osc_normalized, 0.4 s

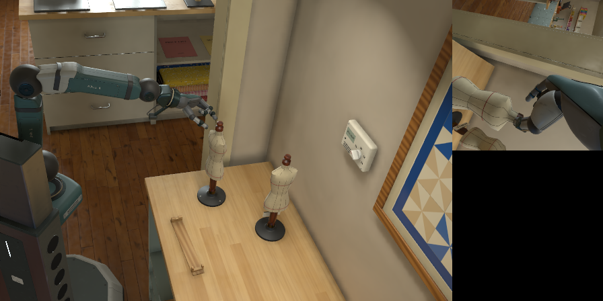R 345 -488 337, -12 -85 -51, 99 -14 0, 26, tips 17 20 124, 15 78 125, 6 44 74. Base. Camera -917 -900 1330, 74 20 -64, 34 -94 10

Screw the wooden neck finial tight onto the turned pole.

[-0.027, -0.134, -0.005, 0.261, -0.060, -0.157, 0.56, -0.005, 0.034, -0.001, 0.000, -0.030, 0.000, 0.000, 0.000, 0.000, -0.002, 0.000, -0.002]
